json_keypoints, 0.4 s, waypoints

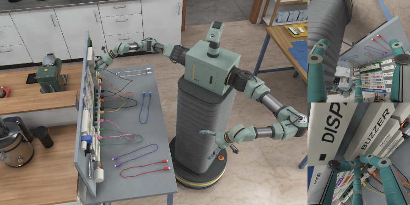R 318 -735 315, 56 -56 -62, -43 44 -79, 5, tips 0 -3 139, 14 3 144, -14 3 144. L 383 230 286, -2 -53 -85, 88 39 -27, 142, tips 0 82 147, 71 -41 147, -71 -41 147. Base. Camera 1164 479 1491, -51 -43 -74, -61 79 -4
{"right": {"points": [250.6, -668.1, 389.2, 322.9, -740.5, 325.2, 312.1, -729.5, 305.4], "thumb": [0.0, -3.5, 139.3], "index": [13.8, 3.0, 143.8], "middle": [-13.7, 2.9, 143.9]}, "left": {"points": [386.0, 293.0, 387.4, 454.5, 261.2, 263.8, 311.8, 197.9, 307.4], "thumb": [0.0, 82.0, 146.6], "index": [71.1, -41.0, 146.5], "middle": [-71.1, -41.0, 146.5]}, "base": [0.0, 0.0, 0.000]}

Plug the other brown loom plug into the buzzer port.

{"right": {"points": [250.2, -668.1, 389.4, 326.3, -744.4, 332.4, 307.9, -725.6, 298.7], "thumb": [0.0, -14.8, 138.6], "index": [20.8, 7.0, 142.8], "middle": [-20.7, 6.9, 142.9]}, "left": {"points": [385.9, 293.2, 387.4, 454.5, 261.3, 264.0, 311.8, 197.9, 307.5]}}
